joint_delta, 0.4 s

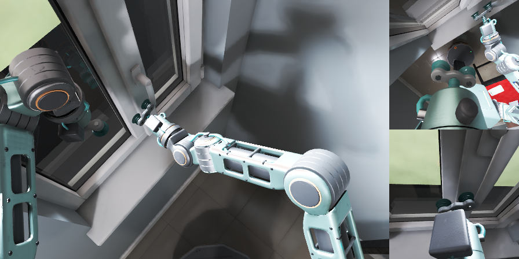R joints 130 -10 43 91 -3 38 -48, 630 198 1270, 73 67 -12, 67 -67 33, 40. L joints 163 13 7 66 -62 -107 64, 484 263 1505, 0 0 -100, 0 -100 0, 40. Torso joints 785. Camera 246 71 2071, 36 -2 -93, -9 -100 -1

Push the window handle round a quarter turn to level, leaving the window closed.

R498541448484432459469500 L491494510491511498496500
